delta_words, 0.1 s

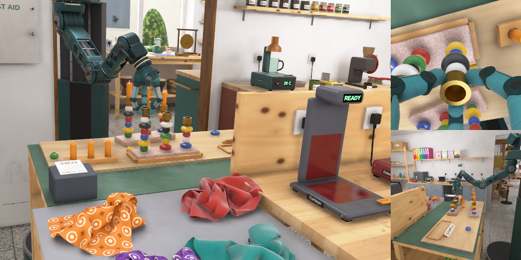R -160 330 1485, 0 100 0, -95 0 31, 29, tips 0 -23 152, 19 11 152, -20 12 152. Base. Camera 525, 2 26 97, 100 -6 0

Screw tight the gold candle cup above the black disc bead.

R right 1 up 1 away 1 cw 12 open 1t500499500i501500500m499500500 B500500500
